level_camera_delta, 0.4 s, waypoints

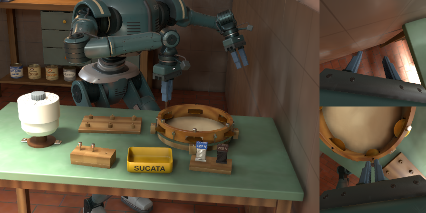R 39 501 1418, -1 100 -2, -59 -2 -81, 10. L 365 470 1776, 38 88 -28, -58 -1 -81, 55. Base. Camera 612, 1 35 94, 100 -3 0

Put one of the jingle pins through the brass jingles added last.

R500513500500500500490 L500500500 B500500500
